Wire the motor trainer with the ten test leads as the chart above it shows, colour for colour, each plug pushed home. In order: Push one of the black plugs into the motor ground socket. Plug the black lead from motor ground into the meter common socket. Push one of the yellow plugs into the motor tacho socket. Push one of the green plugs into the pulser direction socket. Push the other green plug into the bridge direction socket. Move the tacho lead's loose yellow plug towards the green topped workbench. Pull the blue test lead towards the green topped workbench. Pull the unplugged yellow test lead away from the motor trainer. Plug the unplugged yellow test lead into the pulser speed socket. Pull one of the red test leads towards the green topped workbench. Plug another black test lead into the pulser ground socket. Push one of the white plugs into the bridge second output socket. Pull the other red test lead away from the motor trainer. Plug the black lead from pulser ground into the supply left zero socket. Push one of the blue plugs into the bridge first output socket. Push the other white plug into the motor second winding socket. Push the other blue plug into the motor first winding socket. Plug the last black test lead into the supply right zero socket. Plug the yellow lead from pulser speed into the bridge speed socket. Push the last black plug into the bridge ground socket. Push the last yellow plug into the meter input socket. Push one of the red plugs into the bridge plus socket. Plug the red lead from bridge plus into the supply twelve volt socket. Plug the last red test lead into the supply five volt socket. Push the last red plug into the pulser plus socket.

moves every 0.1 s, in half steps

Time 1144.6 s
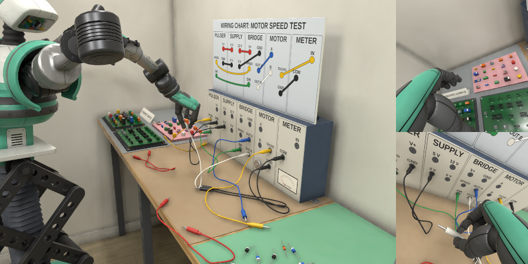C519 R489586523495599515599503516000t515537624i517558626m507545563r490542556l478541551e447511433 L417542621500600500430500428096t515512623i521394624m504394625r487393622l472396602e328532628

R525456470501538505500e487476499
R526456471501538505500e489476503
R527462470501538505500
R529468471501538505500
R534480471503538507500
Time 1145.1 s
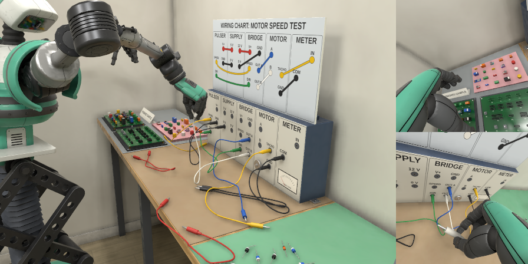C519 R496575516496598519598507482000t515537624i517558626m507545563r490542556l478541551e444506433 L417542621500600500430500428096t515512623i521394624m504394625r487393622l472396602e328532628

R536494470503538507500
R539506470504538505500
R542510469506538506500t503512496i501488496
R541510471506538506500
R541512471506538506500e513504513
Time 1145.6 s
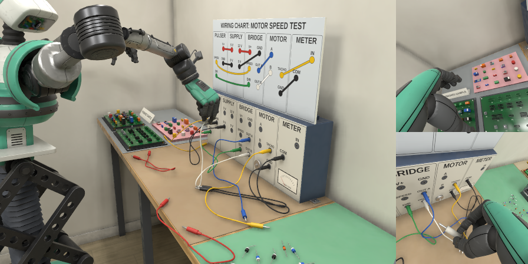C519 R507576508498597526584515448000t516537624i516558626m507545563r490542556l478541551e446508435 L417542621500600500430500428096t515512623i521394624m504394625r487393622l472396602e328532628

R542514469504538505500
R542514472506538506500
R543526475508538507500
R546538478510536506500
R548554482510536506500
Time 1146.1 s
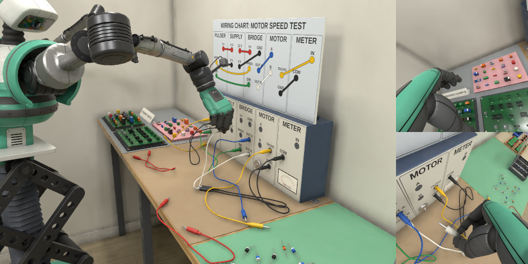C519 R519583502502595533562524426000t516537624i516558626m507545563r490542556l478541551e451512438 L417542621500600500430500428096t515512623i521394624m504394625r487393622l472396602e328532628

R549564485511536504500
R547568491510536506500
R542564500510532506500
R535554504508528507500
R526544506506522506500t500511497
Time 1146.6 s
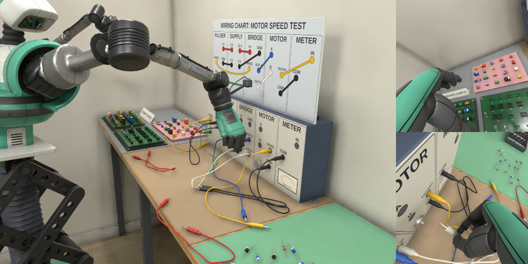C519 R530599502507592539538534414000t517537624i516558626m507545563r490542556l478541551e459516448 L418542621500600500430500428096t515512623i521394624m504394625r487393622l472396602e328532628

R515524506
R505508503502504501500
hold
hold
hold
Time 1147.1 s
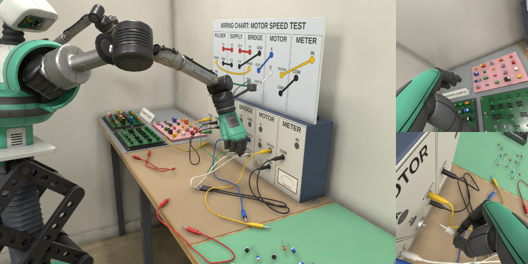C519 R531601503507591540534536413000t516537625i516558626m507545563r490542556l478541551e460516452 L417542621500600500430500428096t515512623i521394624m504394625r487393622l472396602e328532628

R509498508499494497500
R521496515500486493500
R529494522498482492500
R530496520500484493500
R526496518
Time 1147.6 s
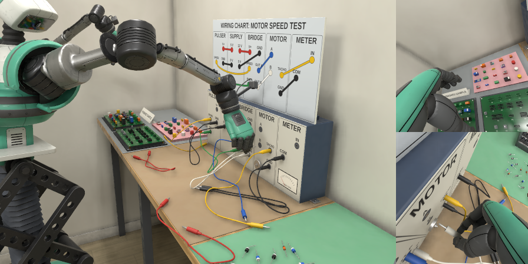C519 R537600507507591540546533417000t516537625i516558626m507545563r490542556l478541551e462516456 L417542621500600500430500428096t515512623i521394624m504394625r487393622l472396602e328532628

R522498513
R518498509
R515498506
hold
hold
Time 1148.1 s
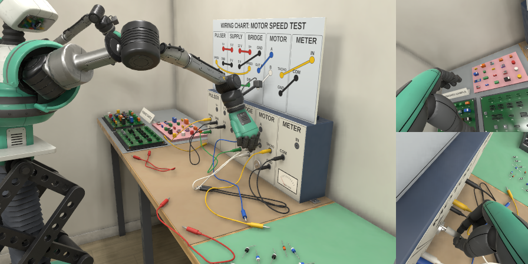C519 R540600509507591541546533418000t515537625i516558626m507545563r490542556l478541551e463516460 L417542621500600500430500428096t515512623i521394624m504394625r487393622l472396602e328532628

R500500500
hold
hold
R502498501
R503498502
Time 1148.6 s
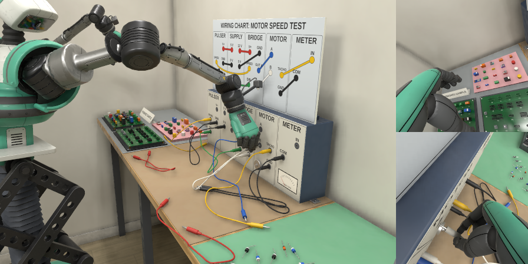C519 R540600509507591541546533418000t515537625i516558626m507545563r490542556l478541551e463516460 L417542621500600500430500428096t515512623i521394624m504394625r487393622l472396602e328532628

R503498502502504497500
R502500504504508493500
R500504504505510491500
R500506504504510493500
R501504503503508495500
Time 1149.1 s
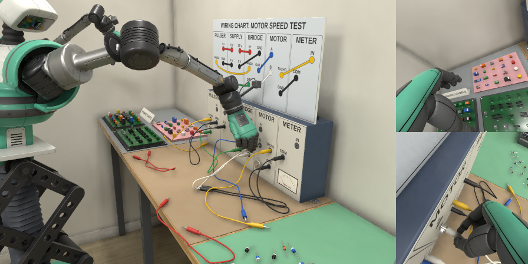C519 R541601510514589543542534416000t514537624i516558626m507545563r490542556l478541551e463516460 L417542620500600500430500428096t515512623i521394624m504394625r487393622l472396602e328532628

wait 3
Rt503509497i502490497
R502502504t503507498i501492498
R502504504t503505498i501494498m500499502r500500501l500500501
R505504503t503504499i501494498m500499503r500500502l501500502
R507504504t503503499i501495498m500499504r500499503l501499503
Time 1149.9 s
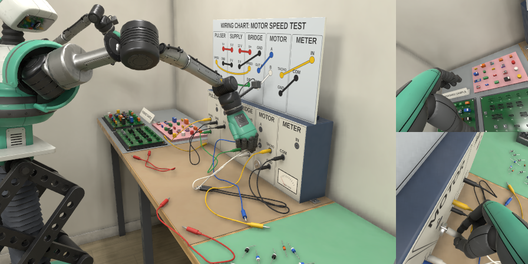C519 R541601510515589543541534415000t514536624i516558626m507544565r490542558l478541552e463516460 L417542620500600500430500428096t515512623i521394624m504394625r487393622l472396602e328532628

R509502505m500499504r500499503l501499503
Rt502503499i500496499r500499503
Rm499500503l500499502
Rr500500502
Rm500500502l500500502
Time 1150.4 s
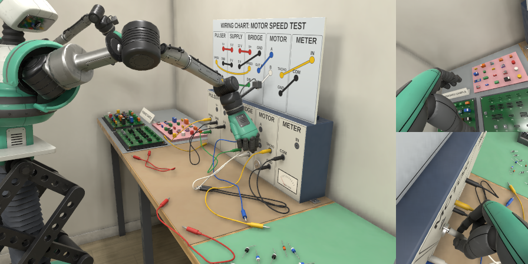C519 R542601511515589543541534415001t515535624i516559626m506544569r490541562l479540556e463516461 L417542621500600500430500428096t515512623i521394624m504394625r487393622l472396602e328532628

R502500501499500502500t502506499i501494499m500500502r500500502
R502498501498502503500t502514496i502486495m500500501r499500500
R503496499498502508500t503524491i504477490m500500498r500500498l500500498
R503494499497504510500t505529487i506472486m500500497
R503492499497504510500m500500497r500500497l501501498
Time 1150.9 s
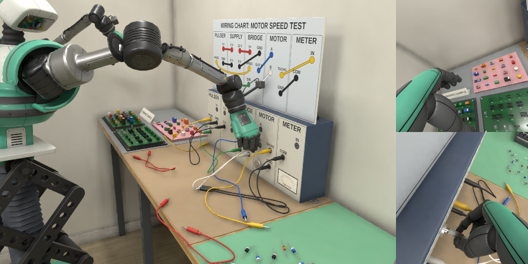C519 R542601510512590541538534414000t515537624i518557626m506544569r490541561l478540555e464517463 L417542621500600500430500428096t515512623i521394624m504394625r487393622l472396602e328532628

R505490503496502507500i504472486m500500497r500500497l501501498
R506494501497502505500m500500497l501501498
R508496502m500500497r500501497l500500498
R510498503
R511498504m500501498l500501498
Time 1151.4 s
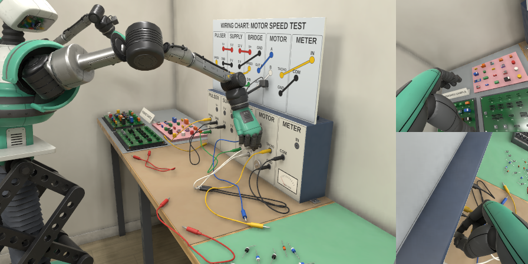C519 R543600511509592539535534413000t514537624i516557626m506544565r490542557l479541552e465517467 L417542621500600500430500428096t515512623i521394624m504394625r487393622l472396602e328532628

R510498503
R505500503m500501498r499501499l500501499
R502502504
hold
hold
R502502501t504515495i503485495
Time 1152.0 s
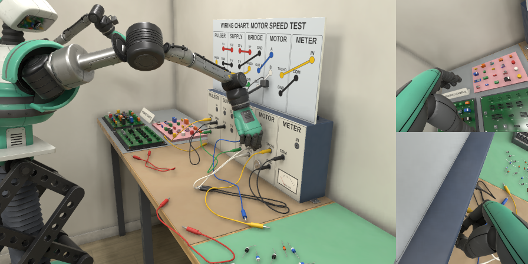C519 R544600511509592539535534413000t513537624i516557626m506545563r490543556l478542551e465518468 L417542620500600500430500428096t515512623i521394624m504394625r487393622l472396602e328532628

R500502500501498498500t500499500i500499500
R495502497501494498500i500501500
R489502496501488498500t500498500i499501500
R484502492501486498500t500499499i500502499
R482500491501486498500t500498499i500502499
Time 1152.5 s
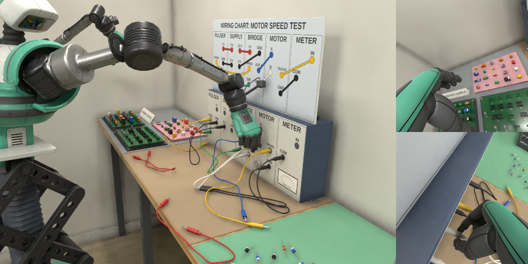C519 R542600511508591540542534416003t514535624i516560626m506545562r490543556l478542551e464517463 L418542621500600500430500428096t515512623i521394624m504394625r487393622l472396602e328532628

R484498492501488498500t500498500i500502499
R489498496501492498500
R495500497501496498500m500499503r500499502l500499502
Rt501500500m500500504r500499504
R500500500t501500500i500499500m500499508r501497505l501498506
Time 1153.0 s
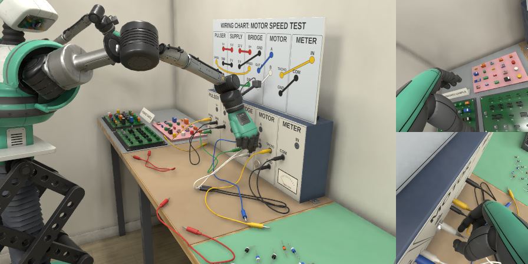C519 R539600509506591541547534419006t514533624i516562625m507544565r490542558l478541552e463517459 L417542621500600500430500428096t515512623i521394624m504394625r487393622l472396602e328532628

Rm500500505r500499506l501499503
Rt501502500i500498500m500499508r500499507l501498506
R500498500t501504500i500496500r500500505
Ri500496500
R500498500t500504500i500496500l500500501
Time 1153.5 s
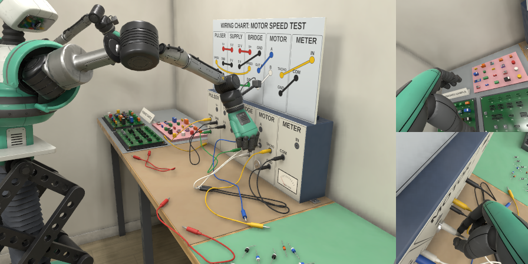C519 R540600509506591541547534419000t515536624i516558625m507543574r490540566l479539560e463517459 L417542621500600500430500428096t515512623i521394624m504394625r487393622l472396602e328532628

Rt500503500i501495500
Rt500503500i501495500
Rt500501500i500499500
Rt501510497i502490496m500500498r500500498l500501499
Rt502520492i503480491m500500497r500500497l501500497
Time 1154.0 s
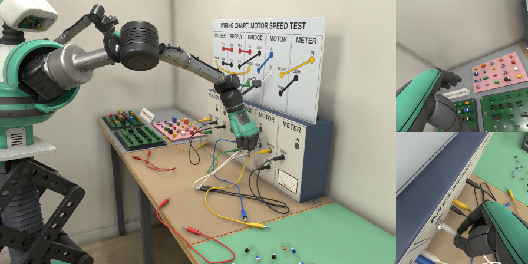C519 R540600509506591541547534419000t515538624i517555626m507543574r490540565l478539559e463517459 L417542621500600500430500428096t515512623i521394624m504394625r487393622l472396602e328532628

Rt503528487i505471485m500500497l501500497
Rm500500497r500500497l501501497
Ri498473486m500500497r500500497l501500497
R502498504m500500497r500500497l500500498
R503498502m500500497r500500497l500500498
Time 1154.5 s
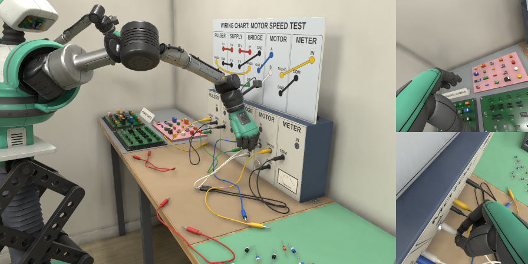C519 R540600509506591541547534418000t514540623i516555626m507544569r490540561l479539555e463517459 L418542621500600500430500428096t515512623i521394624m504394625r487393622l472396602e328532628

R507496504m500500497r500500497l500500498
R509496508
R513496510m500500497r500501498l500501498
R516494512
R517494515
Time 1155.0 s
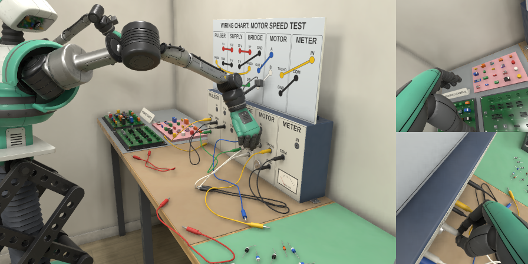C519 R541599510506591541547534418000t513541623i516556626m507544565r490541558l479540552e464517462 L417542620500600500430500428096t515512623i521394624m504394625r487393622l472396602e328532628

R515494514m500501498r499501499l500501499
R513494513
hold
Rr500501499
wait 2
R507494504t506521490i505474487r500501500
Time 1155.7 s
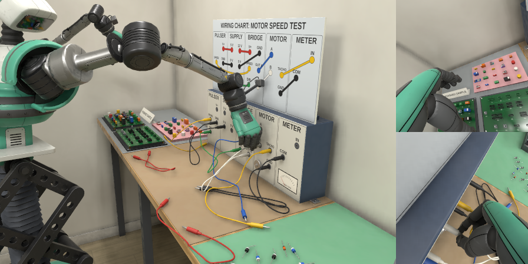C519 R542599511506591541546534418000t512542623i516556626m507545563r490542556l478541551e464517463 L417542620500600500430501428096t515512623i521394624m504394625r487393622l472396602e328532628

R500496500t505509496i503486494m500500503r500499502l500499501
R497496498t503495501i500501499m500499508r500498507l501498506
R493496496t502490502i499506500m499499509r500498508l501498508
R490492494t502489502i499507500
R487488490t501492501i499506500m500499503r500501503
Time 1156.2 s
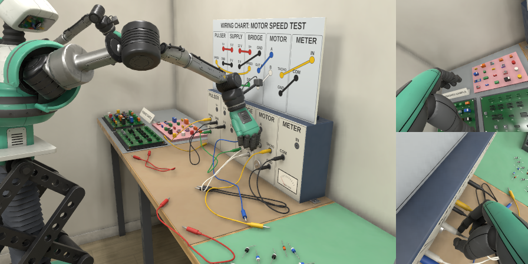C519 R541599510507591541547534419004t515533624i516561626m506544572r490540564l479539558e463516460 L418542621500600500430500428096t515512623i521394624m504394625r487393622l472396602e328532628

R486482485t500497500i499502500m500500502r500500502
R485474482500498500500
R471472478497494501500t500501500i500499500
R461474472496488500500
R465488461494480499500e474510438
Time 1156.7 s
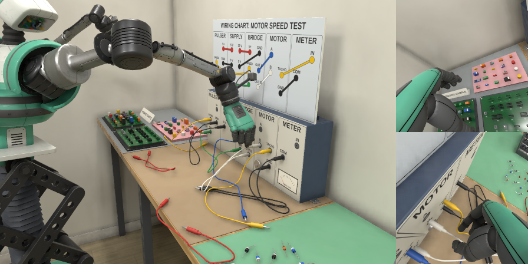C519 R536594505506591541549533419008t515530624i515563626m506544574r490540566l479539559e459516449 L418542621500600500430500428096t515512623i521394624m504394625r487393622l472396602e328532628

R478504447491470499500
R490518438489466498500
R498522436489466498500
R499526439489466496500e476528455
R500526442489466496500
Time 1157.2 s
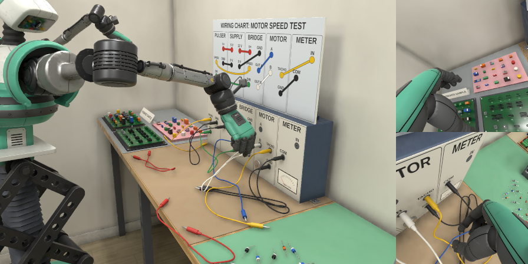C519 R532596490498594533569526433007t515531625i515563626m506544574r490540566l479539559e453525434 L418542620500600500430500428096t515512623i521394624m504394625r487393622l472396602e328532628

R499522439490466494500
R498522433490466494500
R497522431490466494500
R497522431490466494500
R499522432491468492500
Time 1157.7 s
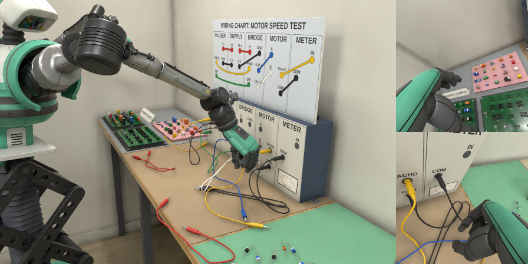C519 R531603472494597522589515457007t515531625i515563626m506544574r490540566l479539559e447515431 L417542621500600500430500428096t515512623i521394624m504394625r487393622l472396602e328532628

R499522432492468490500
R498522433493466491500
R498520433493466491500
R496520432494466490500
R496520432494466490500
